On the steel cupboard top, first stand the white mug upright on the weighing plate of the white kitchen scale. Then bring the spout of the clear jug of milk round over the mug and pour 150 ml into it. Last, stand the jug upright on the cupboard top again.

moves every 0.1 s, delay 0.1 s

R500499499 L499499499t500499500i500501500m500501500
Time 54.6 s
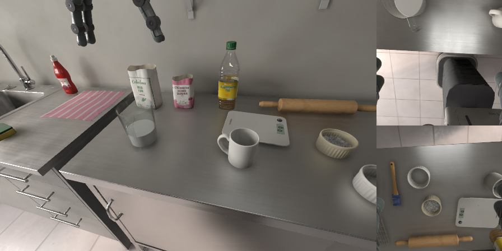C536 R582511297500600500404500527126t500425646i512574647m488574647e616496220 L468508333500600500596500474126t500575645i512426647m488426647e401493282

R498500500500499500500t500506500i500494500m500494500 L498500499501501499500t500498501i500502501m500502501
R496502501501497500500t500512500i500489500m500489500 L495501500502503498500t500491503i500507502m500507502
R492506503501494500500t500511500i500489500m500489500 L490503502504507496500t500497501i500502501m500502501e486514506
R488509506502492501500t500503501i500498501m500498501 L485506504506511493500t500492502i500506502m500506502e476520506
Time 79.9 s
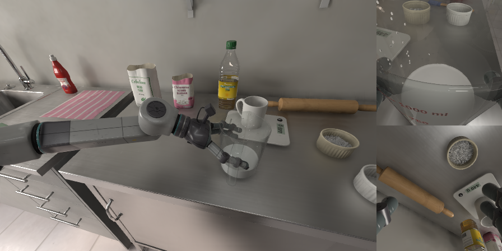C536 R624533344486597522415500448098t500442645i512557647m488557647e615514245 L527579329590542490490497401105t500561646i512438647m488441647e385548302

L499498499
hold
hold
L499499499
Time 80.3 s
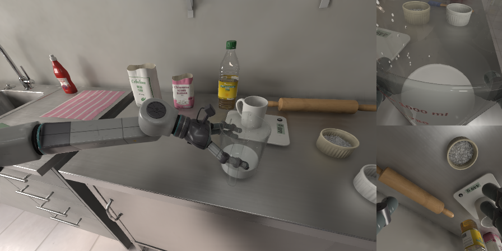C536 R624533344486597522415500448098t500442645i512557647m488557647e615514245 L527579329590542489490497401105t500562646i512438647m488441647e385548302

L499501499
L499503499
L500503499e502509502
L499503499e502510502
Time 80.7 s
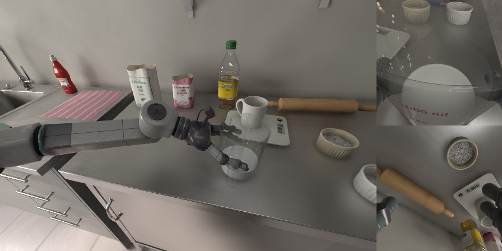C536 R624533344486597522415500448098t500442645i512557647m488557647e615514245 L527580329590541489490497401105t500562646i512438647m488441647e385549302

L499497499e503499502
Le503495502
hold
hold
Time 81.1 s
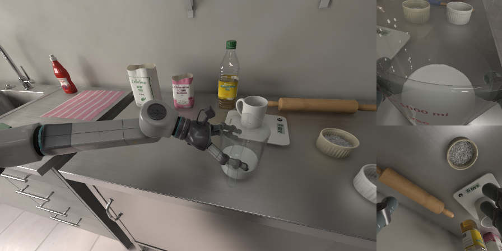C536 R624533344486597522415500448098t500442645i512557647m488557647e615514245 L527580329590542490490497401105t500562646i512438647m488441647e385549302

hold
hold
L499498499t500480502i500518502m500517502
Lt500498500i500502500m500502500
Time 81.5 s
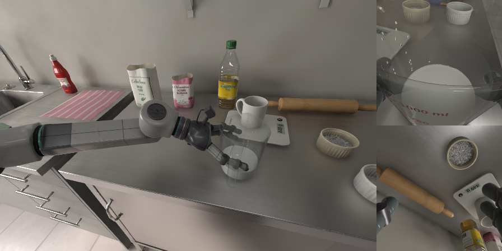C536 R624533344486597522415500448098t500442645i512557647m488557647e615514245 L527580329590542490490497401105t500562646i512438647m488441647e385549302

L498498499t500501500i500499500m500499500
Lt500501500i500498500m500498500
L498498499t500501500i500498500m500498500
L498498500t500501500i500498500m500498500
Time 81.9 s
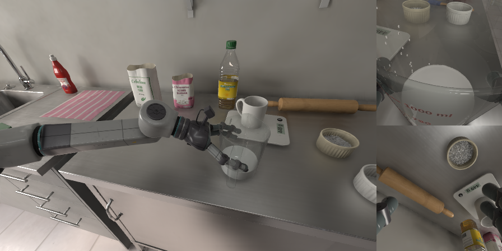C536 R624533344486597522415500448098t500442645i512557647m488557647e615514245 L527580329590541490490497401111t500565645i512435647m488439647e385549302

L495497501t500508500i500493500m500492500
L492495502t500509500i500492500m500491500
L485492503t500506500i500496500
L479489505t500501500
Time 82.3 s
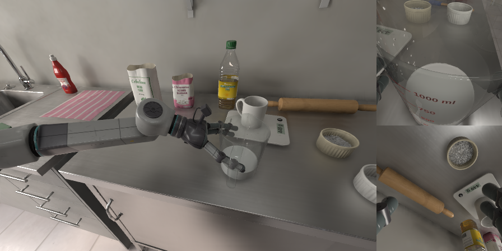C536 R624533344486597522415500448098t500442645i512557647m488557647e615514245 L524579330590541489490497401126t500573645i512428647m488430647e384549301

L472483507m500499500
L468478509
L467471510e484492485
L469466509
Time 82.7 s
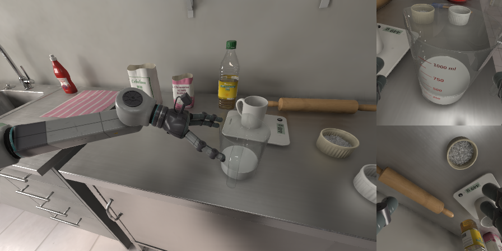C536 R624533344486597522415500448098t500442645i512557647m488557647e615514246 L512571334590541490490497401126t500573645i512429647m488429647e377549295

L474463507
L479464506
L485470504
L488477503
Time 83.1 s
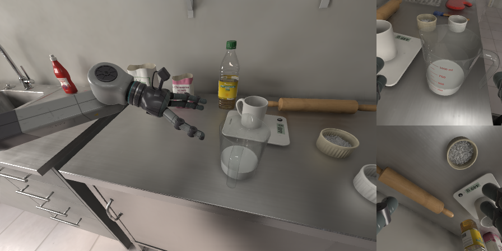C536 R624533344486597522415500448098t500442645i512557647m488557647e615514246 L501556338590541490490497401126t500573645i512429647m488429647e371545290

L492483501
L495489500
L498494500
L499497499
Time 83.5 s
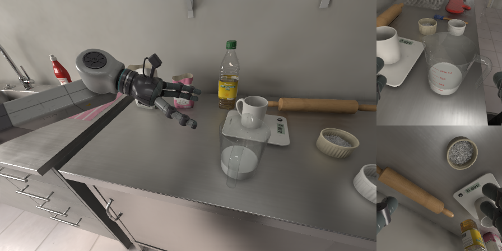C536 R624533344486597522415500448098t500442645i512557647m488557647e615514246 L498551339590541490490497401126t500573645i512429647m488429647e371544289

hold
hold
hold
hold
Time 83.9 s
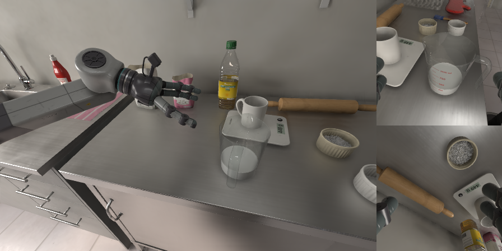C536 R624533344486597522415500448098t500442645i512557647m488557647e615514246 L498550339590541489490497401126t500573645i512429647m488429647e371544289

L500499499
L501499499
L501499499
hold
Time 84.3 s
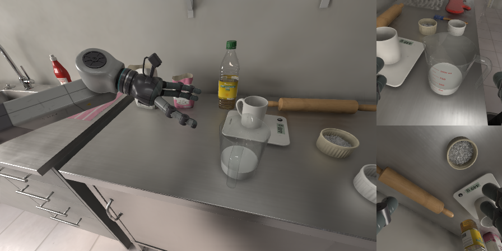C536 R624533344486597522415500448098t500442645i512557647m488557647e615514246 L498551339590541489490497401126t500573645i512429647m488429647e371544289

hold
hold
hold
hold
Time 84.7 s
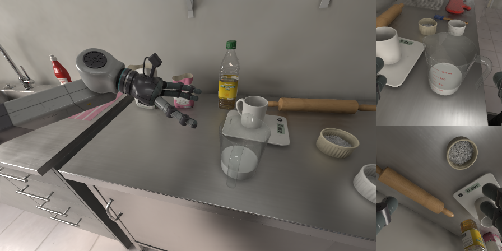C536 R624533344486597522415500448098t500442645i512557647m488557647e615514246 L498551339590541489490497401126t500573645i512429647m488429647e371544289

hold
hold
hold
hold
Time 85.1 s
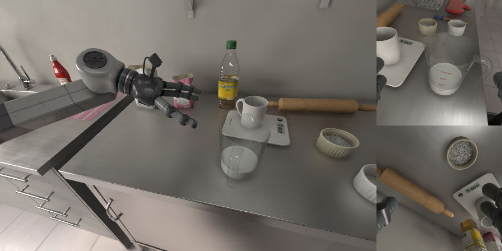C536 R624533344486597522415500448098t500442645i512557647m488557647e615514246 L498551339590541489490497401126t500573645i512429647m488429647e371544289

hold
hold
hold
hold
